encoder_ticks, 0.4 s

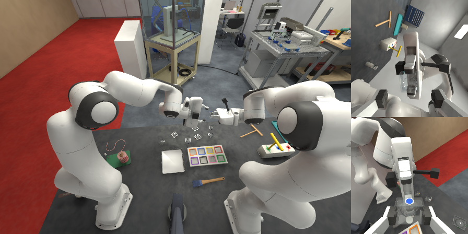R joints -46 -1 42 147 87 87 -116, 481 -190 1107, 6 99 -9, 87 -10 -49, 39. L joints 5 20 37 121 111 52 -33, 483 -146 1109, -2 -99 -10, 41 -10 90, 70. Camera -82 4 1730, 65 4 -76, 6 -100 0
1525,2034,2522,3719,3034,3034,723,39,2101,2280,2472,3427,3313,2639,1676,70

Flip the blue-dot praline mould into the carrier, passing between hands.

1530,2091,2522,3697,3021,3070,664,29,2099,2309,2482,3424,3377,2682,1630,30
